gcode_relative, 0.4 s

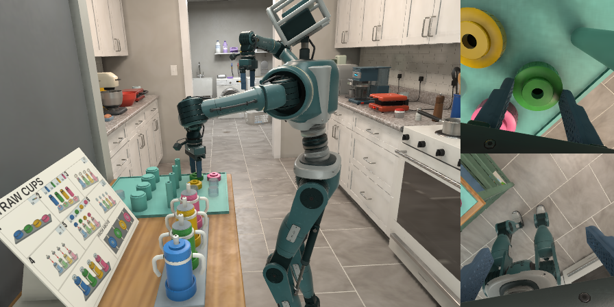R 316 -156 371, 0 0 -100, 0 -100 0, 110. L 441 169 39, 0 0 -100, 79 -62 0, 54. Base. Camera -205 1281 522, 38 -87 -30, -92 -39 -3

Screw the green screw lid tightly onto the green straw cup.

T2 G91 G1 X0.0 Y0.0 Z0.0 A0.0 B0.0 C0.0 S19.2
